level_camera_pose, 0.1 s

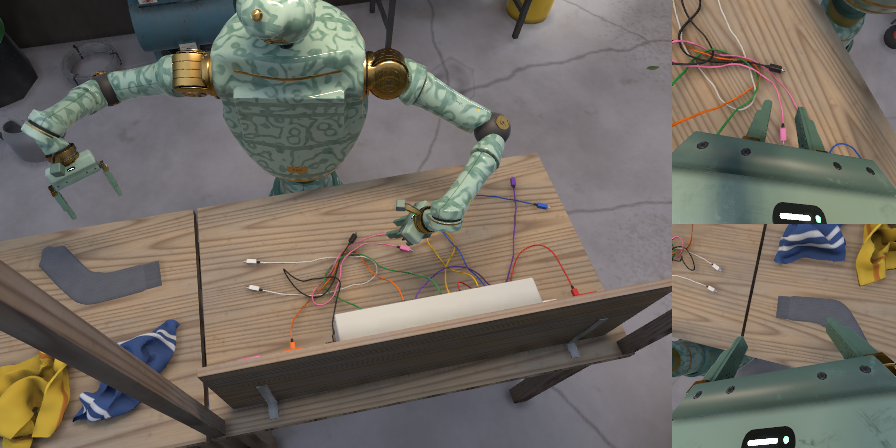R -618 1057 664, 29 86 -42, -82 0 -57, 110. L 148 1191 658, -50 82 28, 50 1 86, 34. Base. Camera 1320, -1 87 49, 100 1 0
R346764416529586458418500443110 L537798414450582528550501586034 B500500500

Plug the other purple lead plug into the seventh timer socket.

B499511546
